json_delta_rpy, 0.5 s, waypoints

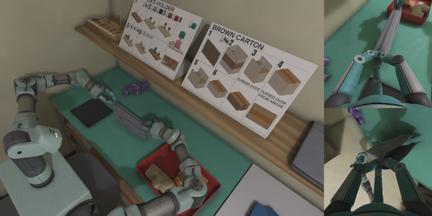R 555 112 139, 4 90 -43, -84 -20 -50, 0, tips 0 -4 148, 9 7 148, -6 4 148. L 526 376 141, 38 -77 -52, -68 -61 41, 0, tips 0 5 147, 6 -3 148, -7 -8 148. Base. Camera 47 -437 1043, 53 46 -71, 70 -71 6

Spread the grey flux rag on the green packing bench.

{"right": {"position": {"x": -38.9, "y": -3.3, "z": -25.0}, "rotation": {"roll": -6.2, "pitch": -13.9, "yaw": 7.7}, "grip": 0.29, "thumb": {"thumb_x": 0.0, "thumb_y": 29.1, "thumb_z": -20.7}, "index": {"index_x": -35.8, "index_y": -22.5, "index_z": -32.0}, "middle": {"middle_x": 32.7, "middle_y": -19.5, "middle_z": -31.6}}, "left": {"position": {"x": -38.9, "y": -3.3, "z": -30.0}, "rotation": {"roll": 7.0, "pitch": -6.2, "yaw": -1.8}, "grip": 0.30, "thumb": {"thumb_x": 0.0, "thumb_y": -27.9, "thumb_z": -20.1}, "index": {"index_x": -33.8, "index_y": 19.0, "index_z": -31.8}, "middle": {"middle_x": 34.2, "middle_y": 24.4, "middle_z": -32.1}}}
